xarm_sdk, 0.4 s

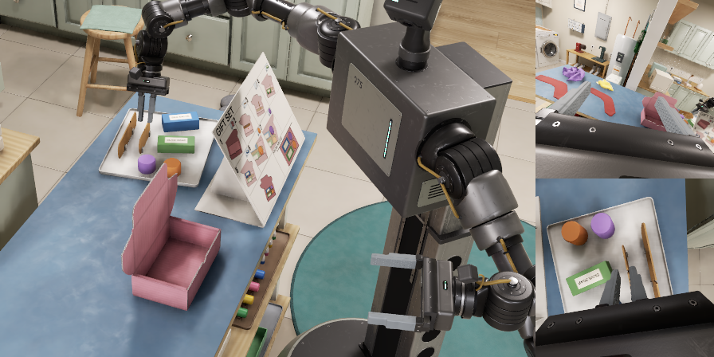R 470 -616 93, 23 36 -91, 84 -54 0, 16. L 412 456 443, 84 -53 -7, -53 -84 10, 110. Base. Camera 1001 1154 1365, -37 -69 -62, -91 42 7
right.set_servo_cartesian([470.4, -615.7, 93.3, -179.9, -25.1, 57.2])
right.set_gripper_position(127)
left.set_servo_cartesian([411.8, 455.6, 443.1, 122.4, -82.9, 25.5])
left.set_gripper_position(850)
base.move(0.0, 0.0, 0.0)

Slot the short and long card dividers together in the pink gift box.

right.set_servo_cartesian([472.5, -613.2, 86.3, -179.9, -25.1, 57.2])
left.set_servo_cartesian([411.6, 455.6, 443.2, 122.4, -82.9, 25.5])
